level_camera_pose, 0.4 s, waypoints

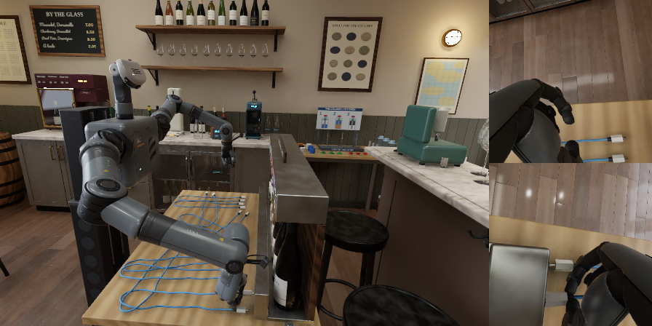R 0 608 647, 29 77 57, -53 63 -57, 0, tips 15 35 108, 24 52 109, 6 45 63, -14 43 56. L -61 453 1474, 32 80 -51, 36 -60 -72, 11, tips 17 -27 107, 26 -65 109, 6 -44 75, -13 -40 67. Base. Camera 636, 1 28 96, 100 -2 0
R500652412529577557447563443000t500500500i500500500m500500500r500500500 L485613619532580449536440428011t500500500i500500500m500500500r500500500 B500500500

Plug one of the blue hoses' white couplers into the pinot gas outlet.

R503652412534574558451567444000t503510495i500492495 Lm500501499
